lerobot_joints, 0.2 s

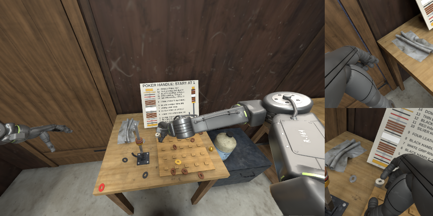R joints 97 46 -113 127 39 -55 114, 477 -67 171, 2 42 -91, 100 -8 -1, 24, tips 14 14 91, 14 64 91, 5 37 62, -9 34 55, -19 34 48. L joints 110 78 -120 94 117 -43 -6, 521 370 202, -9 -33 -94, -97 26 0, 81, tips 13 10 103, 18 -89 104, 3 -90 105, -11 -90 102, -24 -88 86. Torso joints 721. Base. Camera 138 -16 623, 76 -16 -62, -21 -98 0
{"right_j1.pos": 97.0, "right_j2.pos": 46.4, "right_j3.pos": -113.0, "right_j4.pos": 127.3, "right_j5.pos": 39.0, "right_j6.pos": -54.5, "right_j7.pos": 114.5, "right_grip.pos": 29, "right_thumb_x.pos": 13.8, "right_thumb_y.pos": 14.3, "right_thumb_z.pos": 90.7, "right_index_x.pos": 13.6, "right_index_y.pos": 64.3, "right_index_z.pos": 91.3, "right_middle_x.pos": 5.1, "right_middle_y.pos": 36.6, "right_middle_z.pos": 61.8, "right_ring_x.pos": -8.6, "right_ring_y.pos": 33.5, "right_ring_z.pos": 54.6, "right_little_x.pos": -18.8, "right_little_y.pos": 34.2, "right_little_z.pos": 47.9, "left_j1.pos": 109.7, "left_j2.pos": 78.0, "left_j3.pos": -119.7, "left_j4.pos": 93.5, "left_j5.pos": 117.3, "left_j6.pos": -43.4, "left_j7.pos": -6.2, "left_grip.pos": 100, "left_thumb_x.pos": 12.6, "left_thumb_y.pos": 10.3, "left_thumb_z.pos": 103.3, "left_index_x.pos": 17.7, "left_index_y.pos": -89.1, "left_index_z.pos": 104.2, "left_middle_x.pos": 3.4, "left_middle_y.pos": -89.5, "left_middle_z.pos": 105.2, "left_ring_x.pos": -10.5, "left_ring_y.pos": -90.1, "left_ring_z.pos": 102.1, "left_little_x.pos": -23.7, "left_little_y.pos": -87.9, "left_little_z.pos": 85.7, "t1.pos": 720.9, "forward.pos": 0.0, "left.pos": 0.0, "turn_left.pos": 0.0}

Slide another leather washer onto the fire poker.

{"right_j1.pos": 99.0, "right_j2.pos": 57.8, "right_j3.pos": -118.2, "right_j4.pos": 124.0, "right_j5.pos": 41.0, "right_j6.pos": -41.9, "right_j7.pos": 102.3, "right_grip.pos": 29, "right_thumb_x.pos": 13.9, "right_thumb_y.pos": 13.8, "right_thumb_z.pos": 90.6, "right_index_x.pos": 13.6, "right_index_y.pos": 64.4, "right_index_z.pos": 91.2, "right_middle_x.pos": 5.1, "right_middle_y.pos": 36.6, "right_middle_z.pos": 61.7, "right_ring_x.pos": -8.6, "right_ring_y.pos": 33.6, "right_ring_z.pos": 55.9, "right_little_x.pos": -18.3, "right_little_y.pos": 33.7, "right_little_z.pos": 48.9, "left_j1.pos": 109.8, "left_j2.pos": 78.0, "left_j3.pos": -119.6, "left_j4.pos": 93.5, "left_j5.pos": 117.3, "left_j6.pos": -43.5, "left_j7.pos": -6.2, "left_grip.pos": 100, "left_thumb_x.pos": 12.6, "left_thumb_y.pos": 10.3, "left_thumb_z.pos": 103.3, "left_index_x.pos": 17.7, "left_index_y.pos": -89.0, "left_index_z.pos": 104.3, "left_middle_x.pos": 3.4, "left_middle_y.pos": -89.5, "left_middle_z.pos": 105.2, "left_ring_x.pos": -10.6, "left_ring_y.pos": -90.1, "left_ring_z.pos": 102.1, "left_little_x.pos": -23.7, "left_little_y.pos": -87.9, "left_little_z.pos": 85.7, "t1.pos": 719.9, "forward.pos": 0.0, "left.pos": 0.2, "turn_left.pos": 0.0}
